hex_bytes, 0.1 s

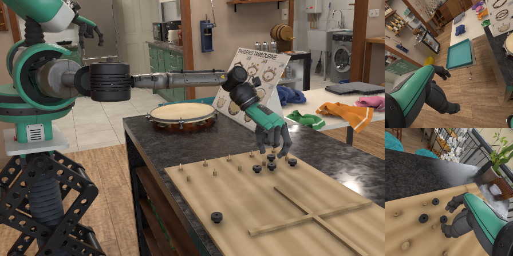R 195 381 957, 0 100 1, 82 1 -57, 37, tips 15 21 125, 23 72 125, 6 73 125, -10 40 66, -21 39 60. L -466 125 1738, 3 100 1, -71 3 -70, 75, tips 15 -2 124, 24 -92 125, 7 -92 125, -10 -40 66, -21 -39 60. Base. Camera 444, -2 30 95, 100 6 0

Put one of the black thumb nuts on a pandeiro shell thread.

7D581586F7F27FD8009C2800800800800800800800800800800800800800800800800800800800800800384800800800800800800800800800800800800800800800800800800
